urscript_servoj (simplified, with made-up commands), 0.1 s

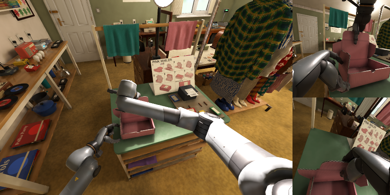R joints 55 21 -60 93 26 -95 94, 598 38 961, -5 13 -99, 92 -39 -10, 0, tips 6 41 121, 23 47 122, 6 56 126, -14 67 121. L joints -22 31 -25 121 18 -17 46, 472 129 868, 33 -67 -66, -94 -14 -32, 41, tips 17 -7 124, 27 -86 125, 6 -44 75, -13 -40 67. Torso joints 695. Base. Head -6 43. Camera 132 -8 1455, 73 -7 -68, -10 -100 0
right: servoj([0.9615, 0.3678, -1.0409, 1.6290, 0.4616, -1.6637, 1.6469])
right: rq_move(255)
right: set_thumb([0.006, 0.041, 0.121])
right: set_index([0.023, 0.047, 0.122])
right: set_middle([0.006, 0.056, 0.126])
right: set_ring([-0.014, 0.067, 0.121])
left: servoj([-0.3821, 0.5470, -0.4346, 2.1178, 0.3082, -0.2925, 0.8029])
left: rq_move(147)
left: set_thumb([0.017, -0.007, 0.124])
left: set_index([0.027, -0.086, 0.125])
left: set_middle([0.006, -0.044, 0.075])
left: set_ring([-0.013, -0.040, 0.067])
set_torso([0.695])
set_base([0.000, 0.000, 0.0000])
set_head([-0.0988, 0.7502])

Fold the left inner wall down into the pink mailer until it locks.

right: servoj([0.9618, 0.3623, -1.0452, 1.6183, 0.4614, -1.6585, 1.6487])
right: set_thumb([0.021, 0.071, 0.106])
right: set_index([0.022, 0.036, 0.116])
right: set_middle([0.006, 0.043, 0.119])
right: set_ring([-0.014, 0.061, 0.120])
left: servoj([-0.3764, 0.5412, -0.4406, 2.1040, 0.3077, -0.2872, 0.7989])
left: rq_move(149)
left: set_thumb([0.017, -0.008, 0.124])
left: set_index([0.027, -0.084, 0.125])
left: set_ring([-0.013, -0.041, 0.067])
set_base([0.000, 0.000, -0.0003])
set_head([-0.0967, 0.7503])
